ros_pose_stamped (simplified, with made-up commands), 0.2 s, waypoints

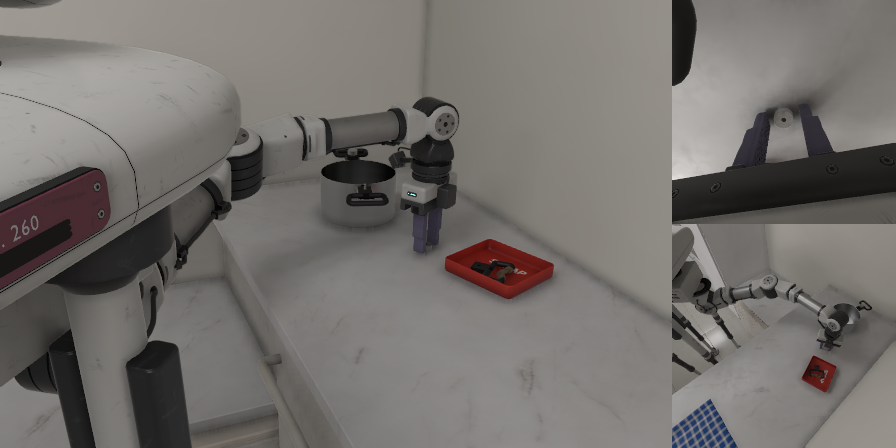R 867 -221 17, 0 0 -100, 94 -33 0, 34. Base. Camera -207 -430 518, 86 31 -40, 34 -94 0
pose: {position: {x: 0.8672, y: -0.2209, z: 0.0168}, orientation: {x: 0.817, y: 0.577, z: -0.002, w: 0.000}}
gripper: {position: 0.0342}
base: {forward: 0.0000, left: 0.0000, turn_left: 0.000}

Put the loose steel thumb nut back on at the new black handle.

pose: {position: {x: 0.8671, y: -0.2211, z: 0.0159}, orientation: {x: 0.817, y: 0.577, z: -0.002, w: 0.000}}
gripper: {position: 0.0122}
